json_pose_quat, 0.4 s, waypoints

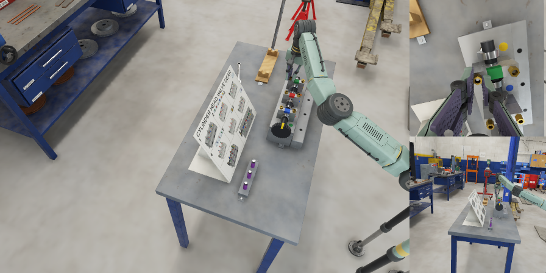R 841 -176 178, 0 0 -100, -100 -9 0, 12. Base. Camera 430 861 1107, 42 -44 -80, -75 -66 -3
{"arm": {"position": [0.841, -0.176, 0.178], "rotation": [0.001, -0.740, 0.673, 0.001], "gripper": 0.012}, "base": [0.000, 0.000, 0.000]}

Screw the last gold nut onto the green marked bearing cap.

{"arm": {"position": [0.843, -0.177, 0.178], "rotation": [0.001, -0.340, 0.940, 0.000], "gripper": 0.007}, "base": [0.000, 0.001, 0.000]}
